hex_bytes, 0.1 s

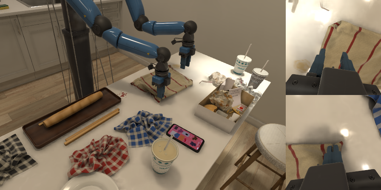R 150 605 763, 10 99 -9, -68 0 -73, 3. L 308 544 994, 10 99 -9, -68 0 -73, 40. Base. Camera 1560, 6 63 78, 100 -9 0

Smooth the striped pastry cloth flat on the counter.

800800800800800800F1D7848647C67F07E47FD92F800800800
